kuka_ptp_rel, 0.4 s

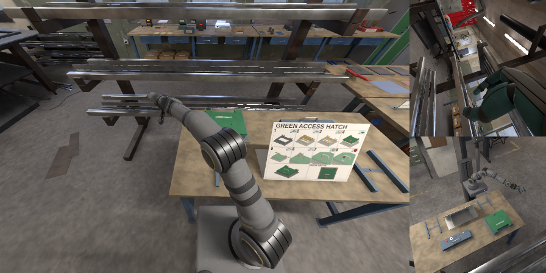R joints -39 38 -6 71 -46 -10 22, 617 412 269, 67 23 -70, 34 75 57, 16, tips 13 19 104, 13 60 106, 6 36 62. Torso joints 589. Base. Head 0 49. Camera 18 157 679, 66 0 -75, 0 -100 0

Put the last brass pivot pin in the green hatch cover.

PTP_REL {A1 0.41, A2 -0.26, A3 0.23, A4 0.35, A5 -0.27, A6 -0.26, A7 0.16}
GRIP(16.2)
SET_base({forward 3.4, left -23.2, turn_left 0.00})
